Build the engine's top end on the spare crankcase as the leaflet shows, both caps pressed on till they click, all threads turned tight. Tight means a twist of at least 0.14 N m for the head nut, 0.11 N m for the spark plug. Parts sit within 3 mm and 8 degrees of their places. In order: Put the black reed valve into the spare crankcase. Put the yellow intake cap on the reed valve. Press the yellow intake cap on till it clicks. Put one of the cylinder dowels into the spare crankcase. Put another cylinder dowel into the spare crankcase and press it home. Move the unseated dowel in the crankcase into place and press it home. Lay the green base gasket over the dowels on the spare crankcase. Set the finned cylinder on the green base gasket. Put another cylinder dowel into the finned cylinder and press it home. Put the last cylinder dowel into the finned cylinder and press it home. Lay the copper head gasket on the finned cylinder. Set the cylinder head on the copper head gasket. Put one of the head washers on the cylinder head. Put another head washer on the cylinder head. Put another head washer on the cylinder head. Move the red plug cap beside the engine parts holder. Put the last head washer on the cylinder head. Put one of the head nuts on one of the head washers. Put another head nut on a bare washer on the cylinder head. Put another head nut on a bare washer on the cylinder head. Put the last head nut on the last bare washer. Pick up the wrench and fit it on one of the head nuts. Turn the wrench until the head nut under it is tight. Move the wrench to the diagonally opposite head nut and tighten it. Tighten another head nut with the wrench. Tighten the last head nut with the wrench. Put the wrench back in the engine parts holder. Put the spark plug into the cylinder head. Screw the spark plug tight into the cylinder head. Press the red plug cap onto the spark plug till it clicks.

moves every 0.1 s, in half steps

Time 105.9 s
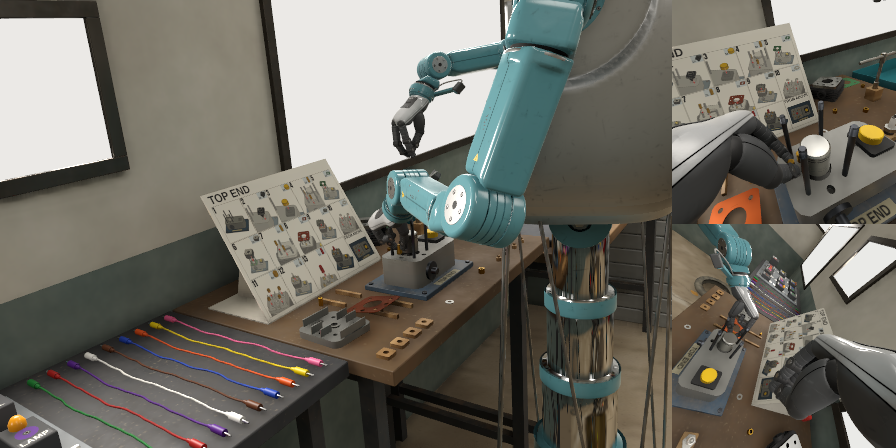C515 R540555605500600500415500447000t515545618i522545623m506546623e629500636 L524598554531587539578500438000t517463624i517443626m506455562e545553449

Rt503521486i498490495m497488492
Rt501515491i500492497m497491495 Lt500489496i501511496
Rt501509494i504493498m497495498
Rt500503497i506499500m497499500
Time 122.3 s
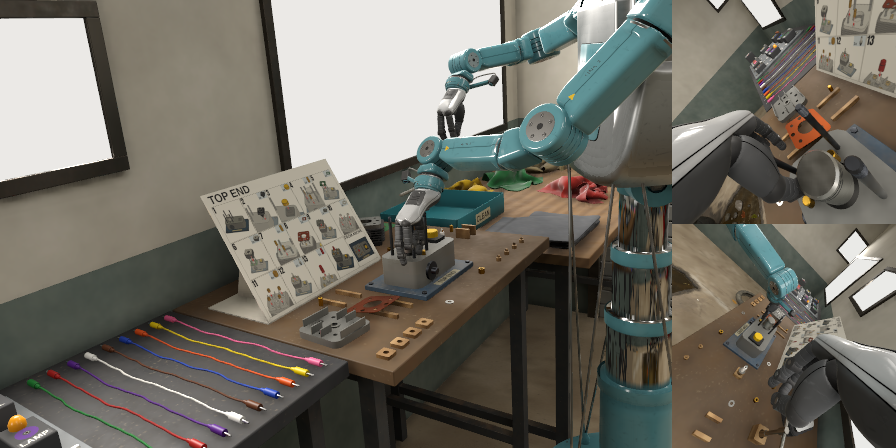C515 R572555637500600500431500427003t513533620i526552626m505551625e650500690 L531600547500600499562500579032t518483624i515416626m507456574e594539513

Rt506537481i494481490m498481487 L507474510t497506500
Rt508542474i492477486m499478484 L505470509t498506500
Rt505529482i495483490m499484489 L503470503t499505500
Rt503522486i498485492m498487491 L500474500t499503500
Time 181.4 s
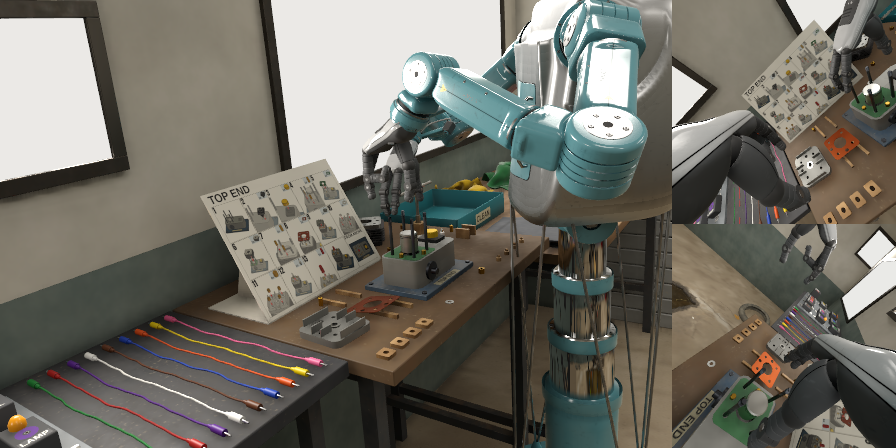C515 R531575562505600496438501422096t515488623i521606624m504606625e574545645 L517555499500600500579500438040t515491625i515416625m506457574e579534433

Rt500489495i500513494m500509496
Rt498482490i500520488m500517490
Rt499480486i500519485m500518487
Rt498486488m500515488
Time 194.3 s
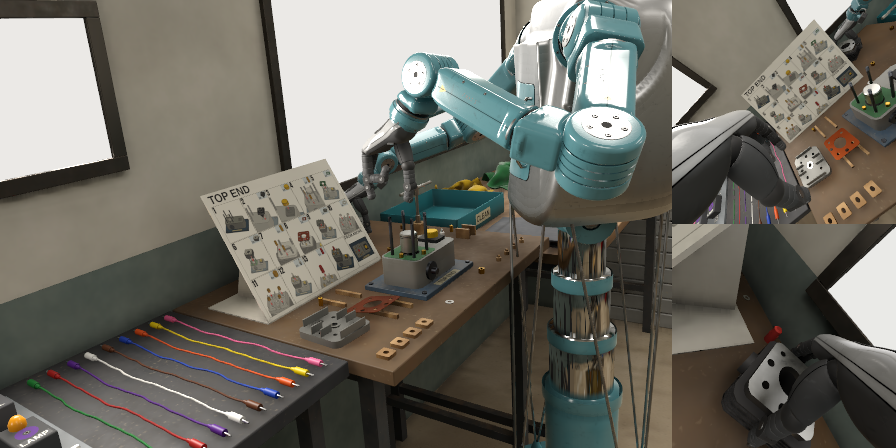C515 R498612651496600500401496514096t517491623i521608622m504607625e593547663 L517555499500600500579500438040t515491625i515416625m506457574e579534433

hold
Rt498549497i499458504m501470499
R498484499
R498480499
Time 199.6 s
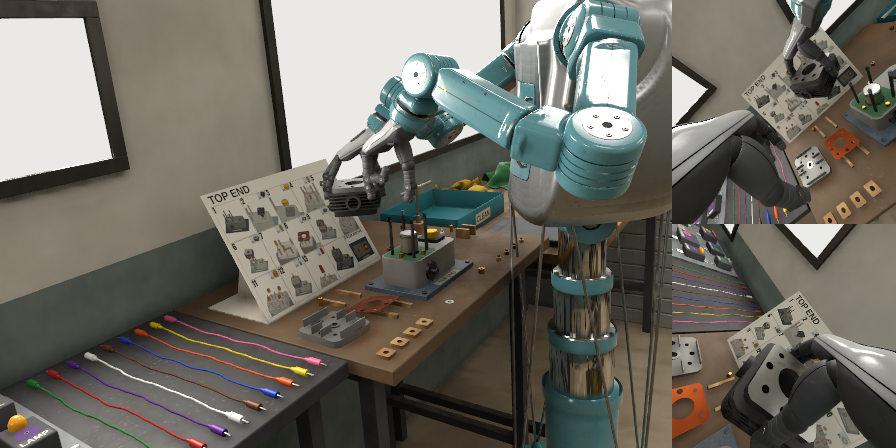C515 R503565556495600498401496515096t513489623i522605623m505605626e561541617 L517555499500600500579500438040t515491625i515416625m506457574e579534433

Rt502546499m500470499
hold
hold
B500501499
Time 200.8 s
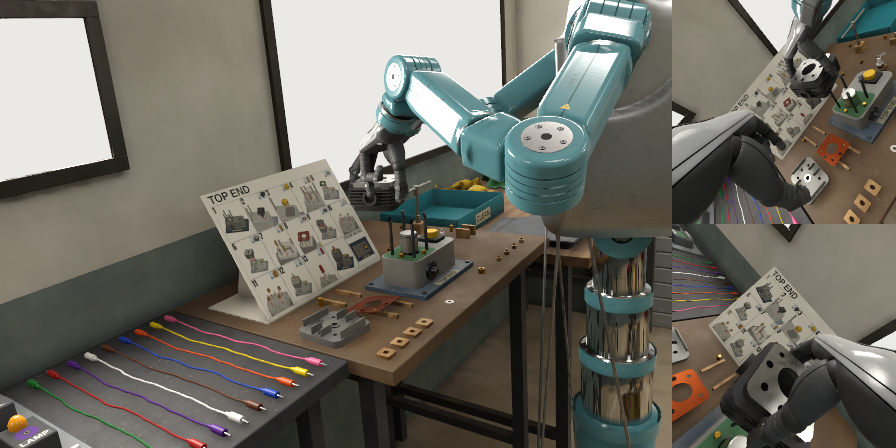C515 R518565561495600499409496542096t517489623i522607623m504605627e587541605 L515555502500600500558500419040t515491625i515416625m506457574e558534422

B476545430
B477542435
B479537442
B483530453
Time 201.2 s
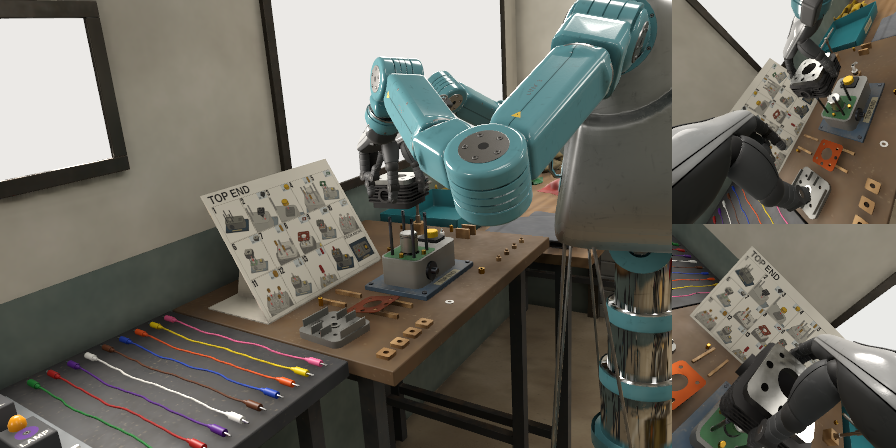C515 R528565562495600500419496558096t517490623i521606623m504604627e605541591 L514555505500600500542500409040t515491625i515416625m506457574e540534418

B488522465
B493513479
Rt498546499
hold
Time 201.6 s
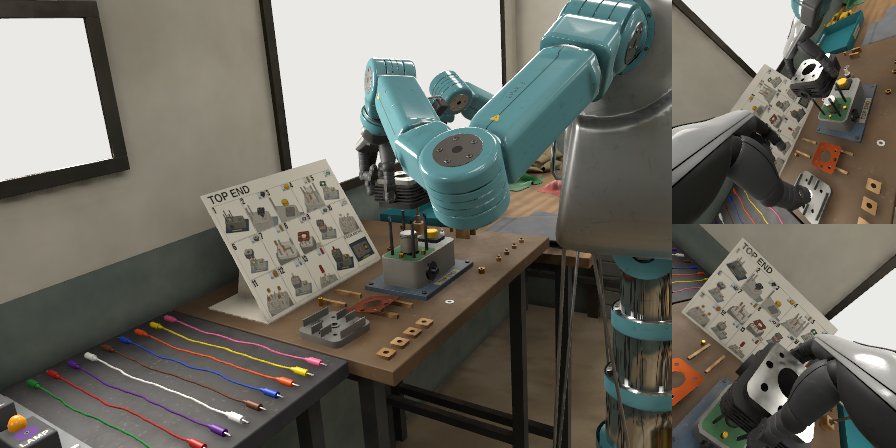C515 R531565562495600500422496562096t517488623i521606623m504605627e611541585 L513555506500600500537500407040t515491625i515416625m506457574e534534417

hold
hold
hold
hold
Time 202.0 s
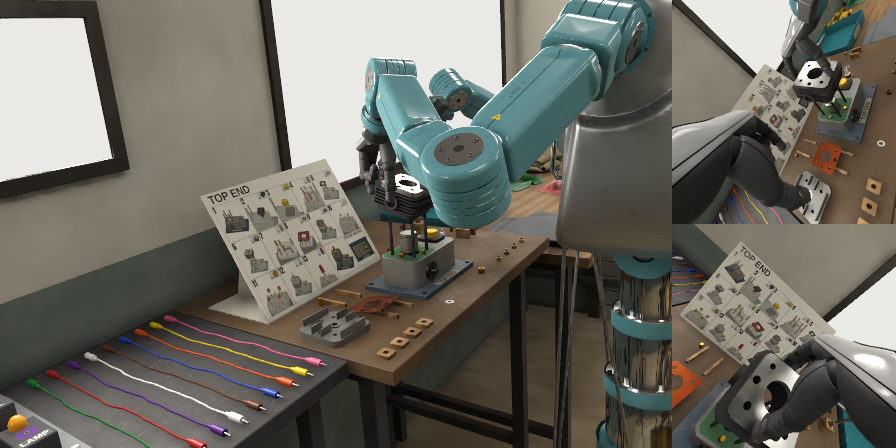C515 R530562562493600500422495562061t514510625i521585628m505586627e610540586 L514555506500600500537500407040t515491625i515416625m506457574e534534417

Rt503554495i499462497m500475495
R505522498t507546478i499460482m500471491
R505512498t507544475i499458480m500470492
Rt506543474i498457480
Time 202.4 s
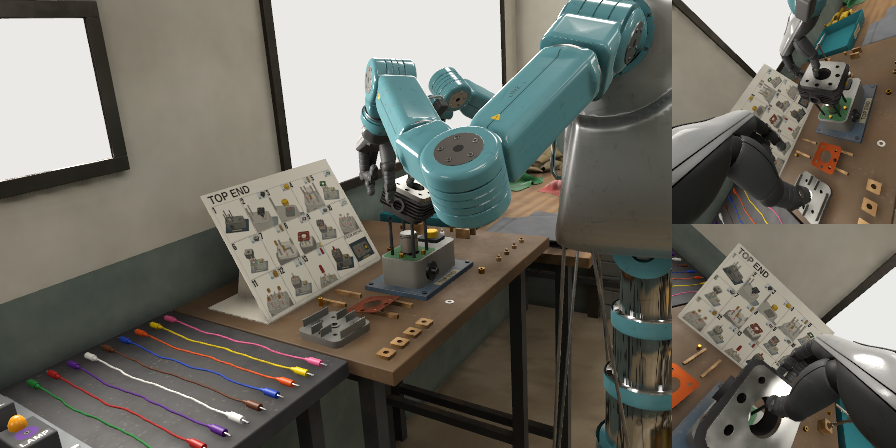C515 R529563563493600501422494562028t515528624i522571626m505572625e610540586 L513555506500600500537500407040t515491625i515416625m506457574e534534417

R503492499500500500500t506545474i497461483
R505502493499500497500t507546473i498463484
R509518489498500495500t507548472i498465485
R512532488t508549471i499467485m501477491
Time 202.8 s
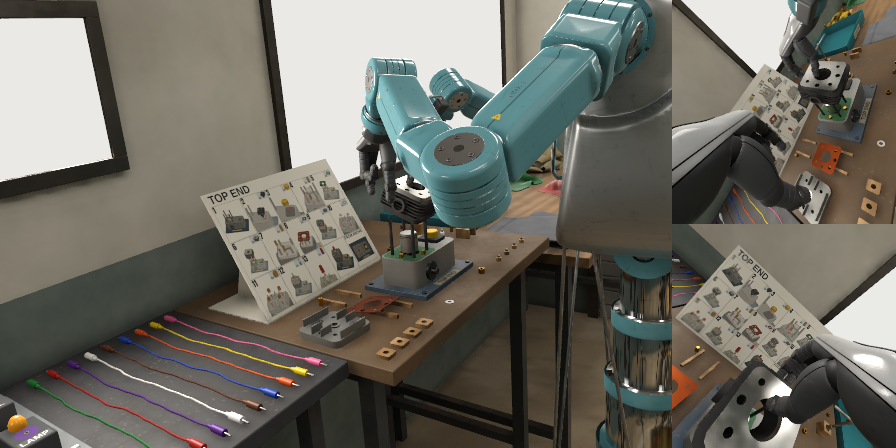C515 R529563563491600503422492562027t514527624i520569626m504570626e610540585 L514555506500600500537500407040t515491625i515416625m506457574e534534417

R513542486
R512540488t507546473i499464484m501475490
L501500498
hold
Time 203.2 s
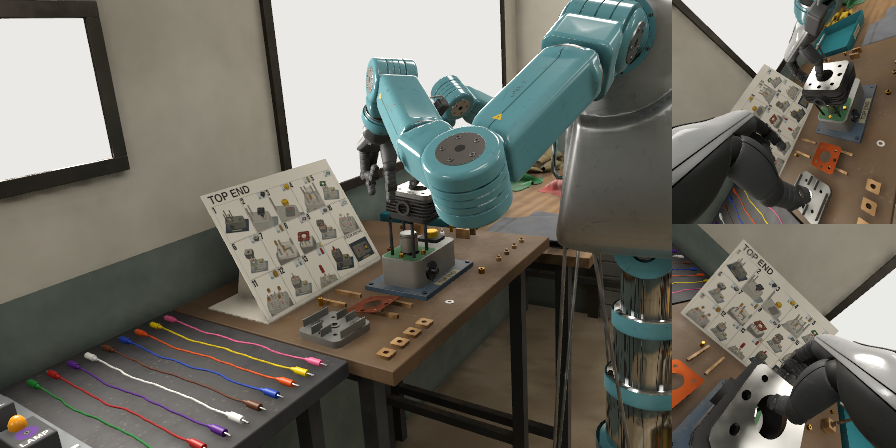C515 R530567561493600502422493562026t515529623i521569626m503570627e611542584 L514555506500600500537500407040t515491625i515416625m506457574e534534417

R505514498498500495500
hold
R505512498
Rt507545474m502475489
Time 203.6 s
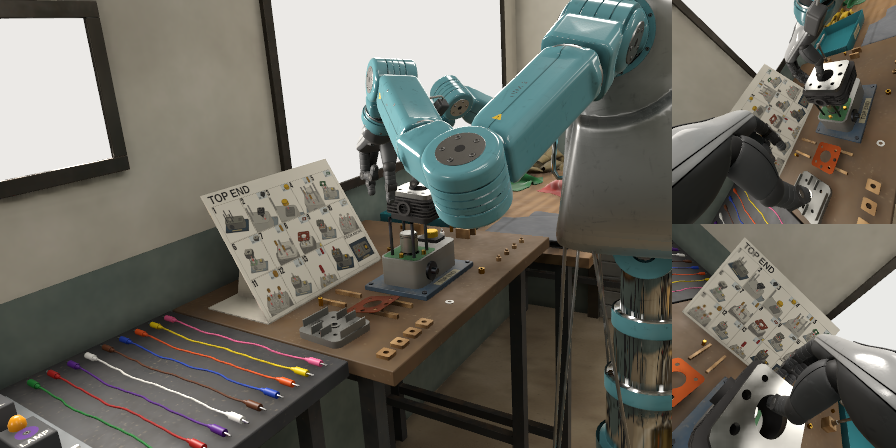C515 R530567561494600501422495562025t515529623i521569626m503570627e611542584 L514555506500600500537500407040t515491625i515416625m506457574e534534417

R502510501
R499508502
R498508504
R498506504
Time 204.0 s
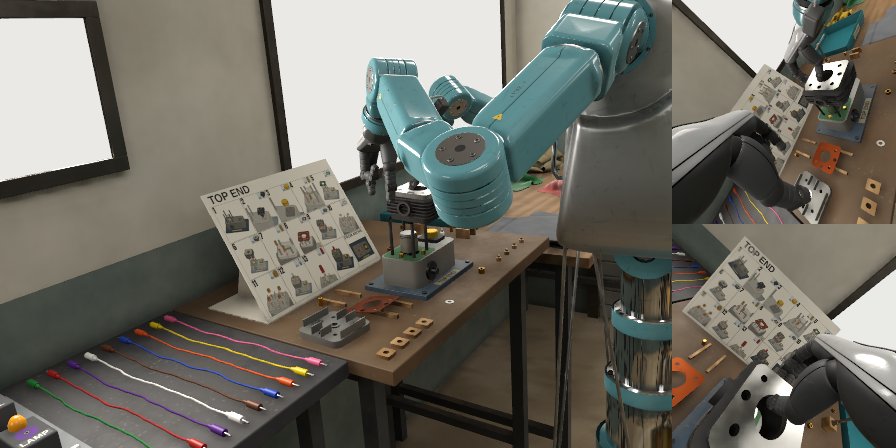C515 R530567561495600501422495562025t515528623i521568626m505569626e611542584 L514555505500600500537500407040t515491625i515416625m506457574e534534417

R498504505
R498504505
hold
hold
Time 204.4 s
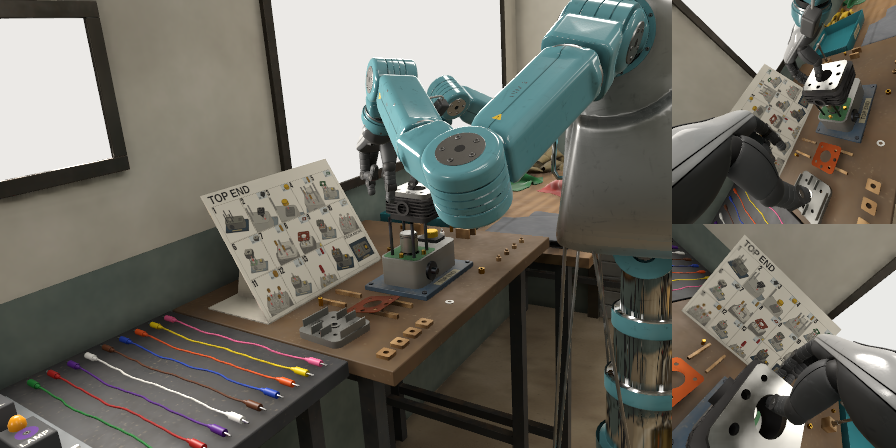C515 R529567562495600501422496562025t516528623i521568626m505569626e611541584 L514555506500600500537500407040t515491625i515416625m506457574e534534417

hold
R499500502
R497498503t505546474i498466485m500476488
R494496504
R493494506
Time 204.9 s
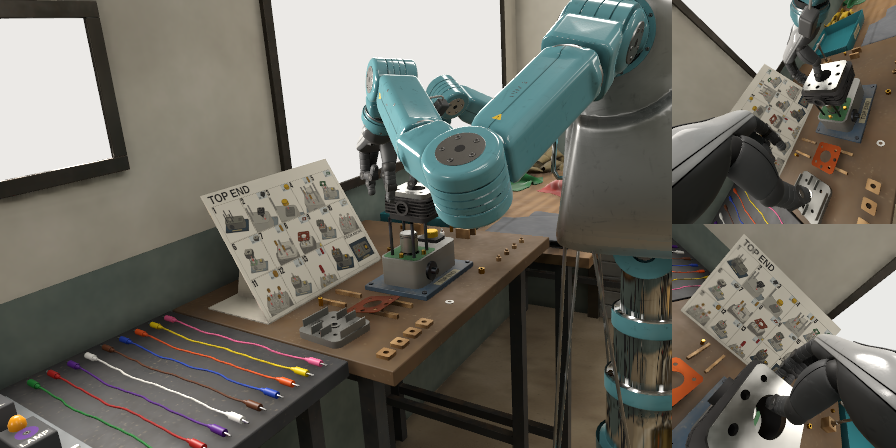C515 R529567562496600500422496562025t516528623i523568626m505569626e610541584 L514555506500600500537500407040t515491625i515416625m506457574e534534417

R492494508t505545475i497467485
R492494508
Rt505547474
R497494503
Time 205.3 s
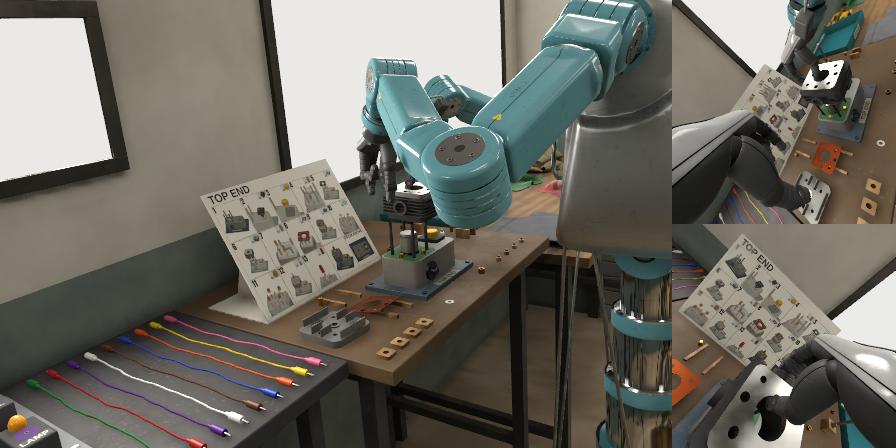C515 R528567563496600501422496562026t515527623i522567626m505568626e610541584 L514555506500600500537500407040t515491625i515416625m506457574e534534417

hold
hold
hold
R497494501
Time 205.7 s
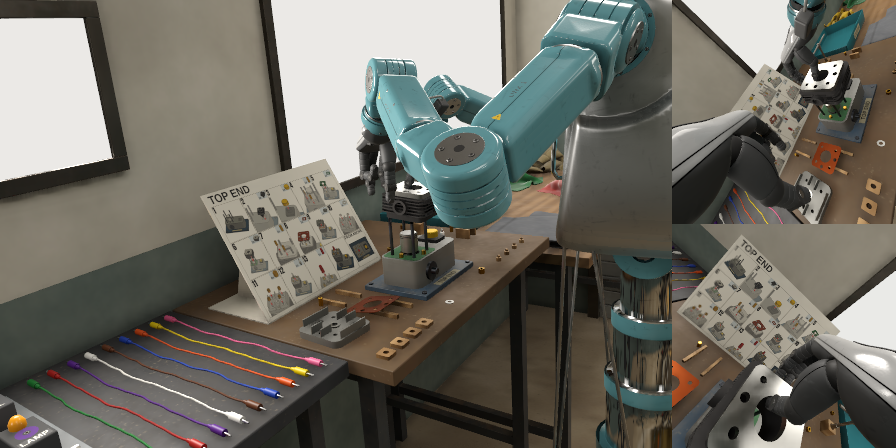C515 R527567564495600501422495562026t515527623i522567626m505568626e610540584 L514555506500600500537500407040t515491625i515416625m506457574e534534417

R497494503
R494494504
R493496506
R493498506496500498500
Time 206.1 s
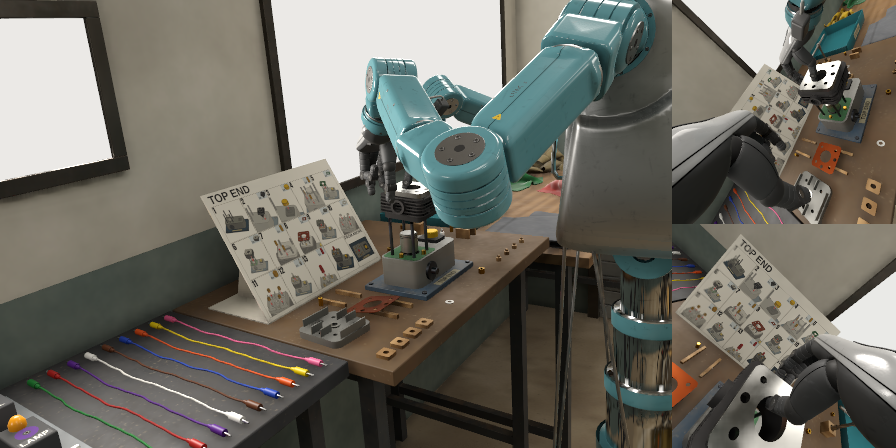C515 R526567565495600501422496562026t515527623i522567626m505568626e610540584 L514555506500600500537500407040t515491625i515416625m506457574e534534417

R494500504495500496500
R497500503496500494500t506547473i497469486m500475488
R497502503494500493500
R497502503494500493500
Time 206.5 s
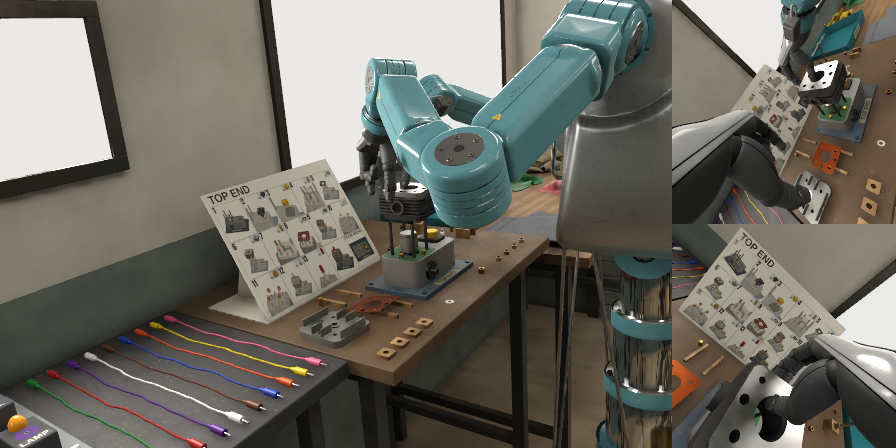C515 R525568565499600497422502563025t516527623i525567626m510568626e608539584 L514555506500600500537500407040t515491625i515416625m506457574e534534417

R497502503496498494500
R499502502497498497500
hold
hold
R502492501
